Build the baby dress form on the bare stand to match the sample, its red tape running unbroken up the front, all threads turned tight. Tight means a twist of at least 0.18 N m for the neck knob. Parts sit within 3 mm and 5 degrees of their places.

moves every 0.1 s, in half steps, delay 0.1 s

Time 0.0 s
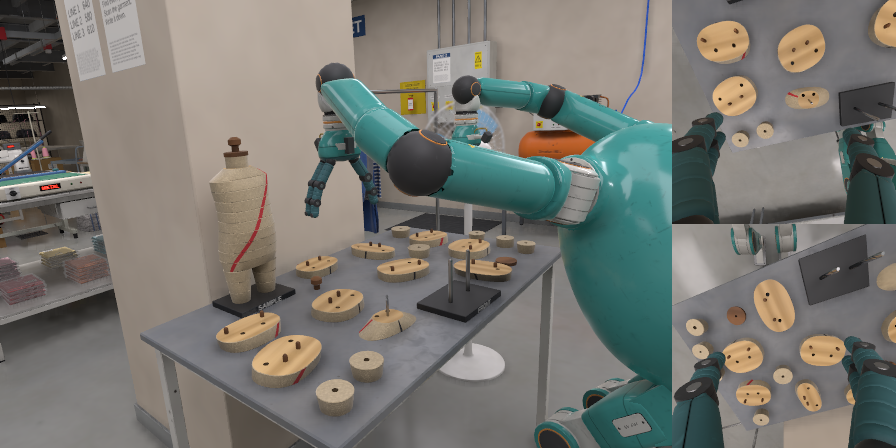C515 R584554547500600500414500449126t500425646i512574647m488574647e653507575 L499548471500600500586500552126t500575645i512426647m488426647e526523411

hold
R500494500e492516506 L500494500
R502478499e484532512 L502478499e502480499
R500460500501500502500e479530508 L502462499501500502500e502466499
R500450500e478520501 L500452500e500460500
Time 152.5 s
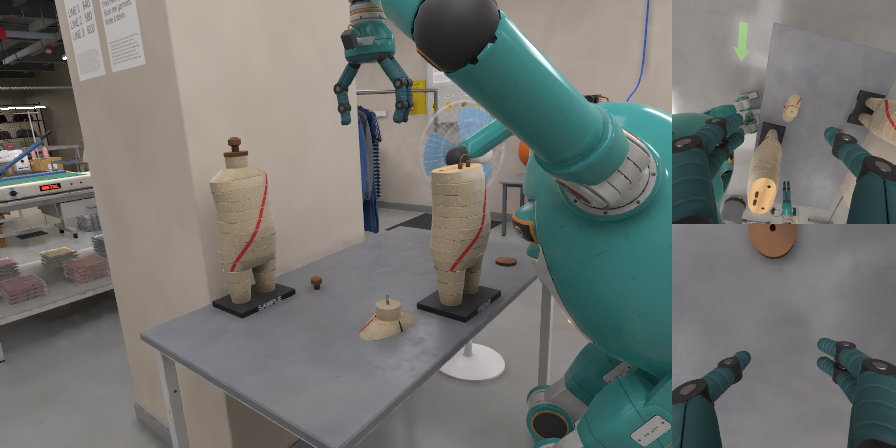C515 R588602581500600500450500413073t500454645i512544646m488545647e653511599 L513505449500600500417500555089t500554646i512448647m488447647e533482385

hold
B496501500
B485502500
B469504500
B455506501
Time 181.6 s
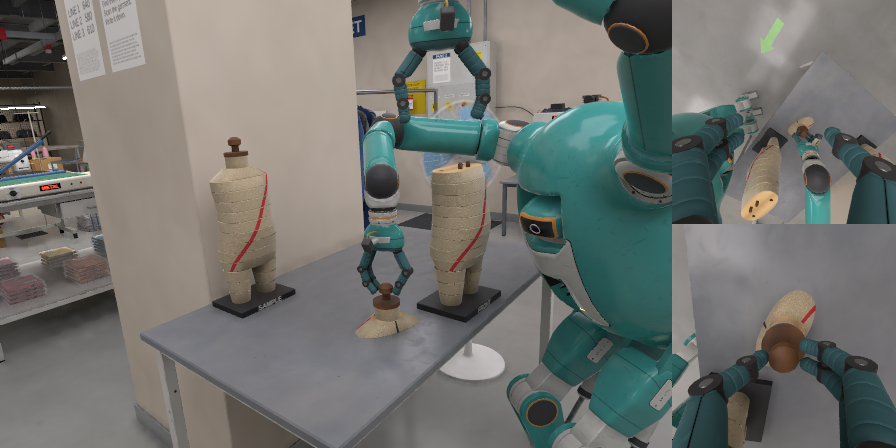C515 R520598479500600500414500552033t500475645i512525646m488525646e533518549 L536505422500600500401500516089t500554646i512448647m488447647e580482372

R501500503500384500500t500499500e499508502
R499500502500384500500
R500500500500384500500
R500500500500386500500e499508502
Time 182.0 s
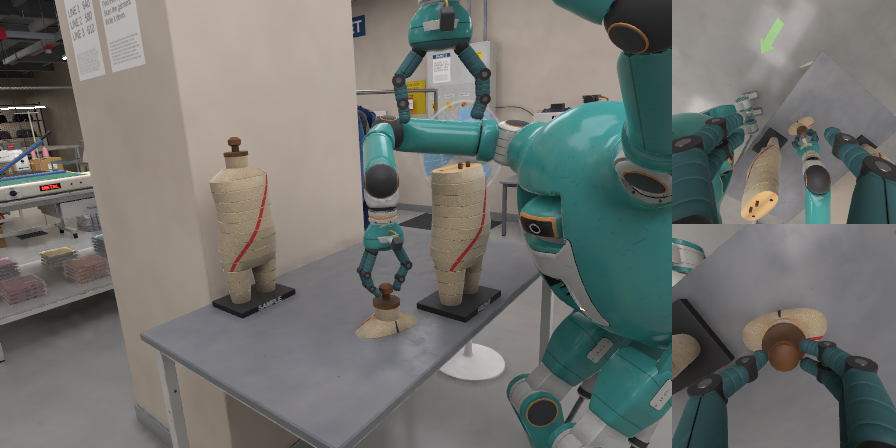C515 R520598479500600500409500459034t500474645i512525646m488525646e532520550 L536505422500600500401500516089t500554646i512448647m488447647e580482372

R499500502502386501500i500501500
R499500502502384501500e500502500
R498500499500384500500
R498500499501384498500
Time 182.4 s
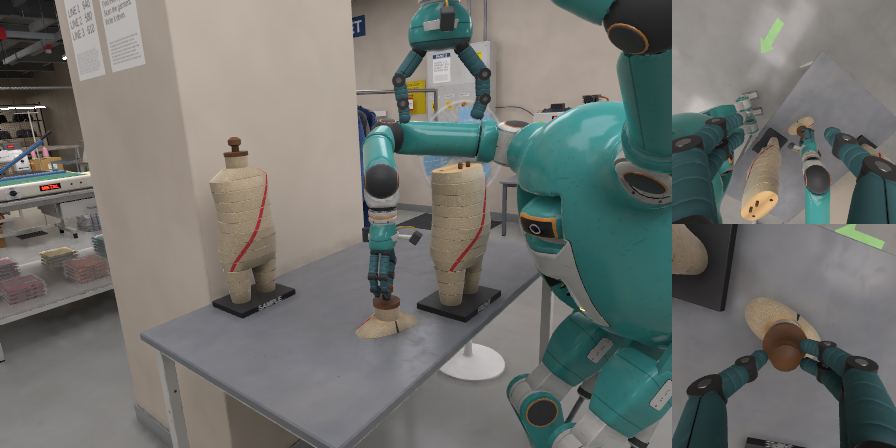C515 R520598480500600500460500408035t500473645i512525646m488525646e532521551 L536505422500600500401500516089t500554646i512448647m488447647e580482372

R500502500501384498500e499506502
R498500499500384500500
R498500499500386500500
R498498499500386500500e500502500
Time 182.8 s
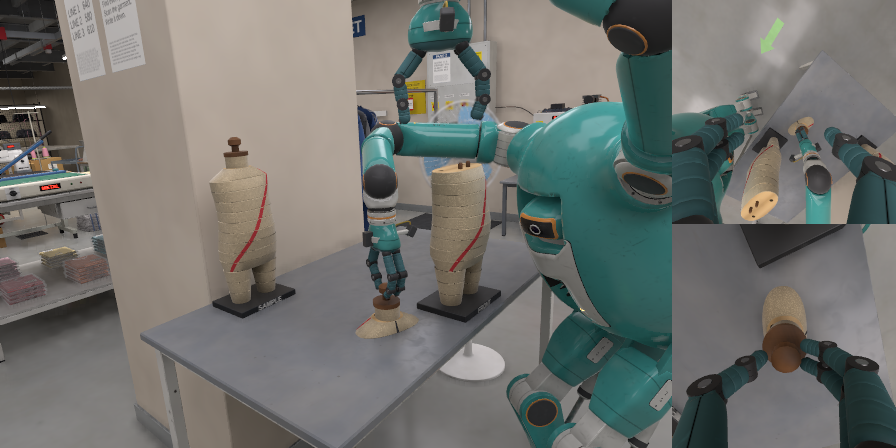C515 R519598479501600500544500410035t500473645i512526646m488525646e532523551 L536505422500600500401500516089t500554646i512448647m488447647e580482372

R500500500500384500500
R500500500500384500500
R501502498500384500500e500502500
R499500497500384500500
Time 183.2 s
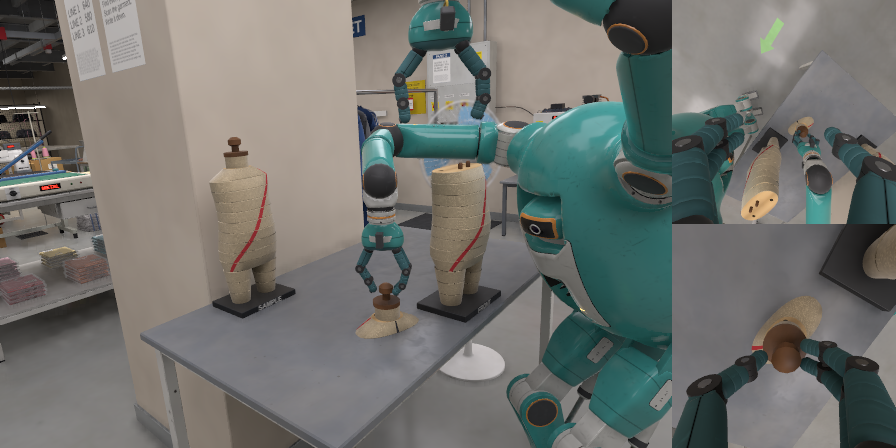C515 R519598479501600500599499484035t500473645i512526646m488525646e532524551 L537505422500600500401500516089t500554646i512448647m488447647e580482372

R499500497500392500500
R500502500500432500500
hold
hold
